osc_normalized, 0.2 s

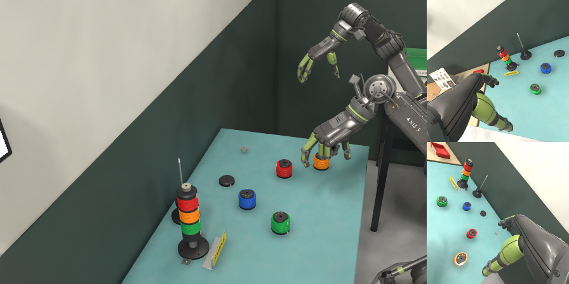R 442 -277 1158, 0 0 -100, 100 0 0, 96, tips 15 -12 123, 21 106 124, 4 106 125, -13 107 122, -28 104 102. L 549 146 1132, 0 -5 -100, -100 -3 0, 94, tips 15 8 124, 24 -100 125, 6 -101 125, -10 -40 66, -21 -39 60. Base. Camera 888 1079 1798, -5 -85 -53, -99 9 -6

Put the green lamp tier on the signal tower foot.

[-0.002, -0.001, -0.001, 0.000, 0.000, 0.000, -1.00, 0.000, 0.000, 0.000, 0.000, 0.000, 0.000, 0.000, 0.000, 0.000, 0.000, 0.000, 0.000, 0.000, 0.000, 0.000, 0.116, -0.141, -0.144, -0.128, -0.012, 0.089, -0.76, 0.001, -0.062, 0.013, -0.007, 0.025, 0.007, 0.000, 0.017, 0.006, 0.004, 0.000, -0.015, 0.000, 0.000, 0.000, 0.000, 0.000, 0.000]
